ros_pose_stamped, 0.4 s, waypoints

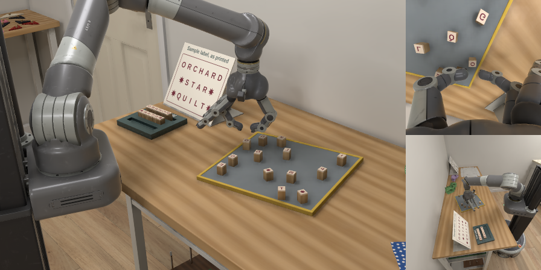R 548 135 69, -4 3 -100, -82 57 5, 20, tips 0 -23 158, 30 125 157, 0 21 160, -30 125 157. Base. Camera 45 -1201 748, 24 87 -44, 95 -30 -5
pose: {position: {x: 0.5478, y: 0.1348, z: 0.0690}, orientation: {x: 0.464, y: -0.886, z: -0.021, w: 0.009}}
gripper: {position: 0.0199}
thumb: {thumb_x: 0.0000, thumb_y: -0.0227, thumb_z: 0.1580}
index: {index_x: 0.0303, index_y: 0.1246, index_z: 0.1572}
middle: {middle_x: 0.0000, middle_y: 0.0205, middle_z: 0.1600}
ring: {ring_x: -0.0303, ring_y: 0.1247, ring_z: 0.1569}
base: {forward: 0.0000, left: 0.0000, turn_left: 0.000}

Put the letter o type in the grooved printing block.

pose: {position: {x: 0.5449, y: 0.1323, z: 0.0392}, orientation: {x: 0.461, y: -0.887, z: -0.021, w: 0.009}}
gripper: {position: 0.0197}
thumb: {thumb_x: 0.0000, thumb_y: -0.0224, thumb_z: 0.1574}
index: {index_x: 0.0303, index_y: 0.1242, index_z: 0.1575}
middle: {middle_x: 0.0000, middle_y: 0.0208, middle_z: 0.1603}
ring: {ring_x: -0.0303, ring_y: 0.1243, ring_z: 0.1573}
base: {forward: 0.0002, left: 0.0001, turn_left: 0.000}
